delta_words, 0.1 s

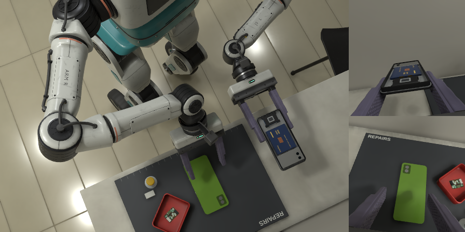R 90 1132 147, 23 83 -50, -91 0 -42, 83. L 279 1107 242, 41 1 -91, -91 0 -41, 76. Camera 1218, 0 97 25, 100 0 0

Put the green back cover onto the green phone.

R left 11 down 21 near 7 tipaway 0 open 2 L right 0 tipaway 0 close 16
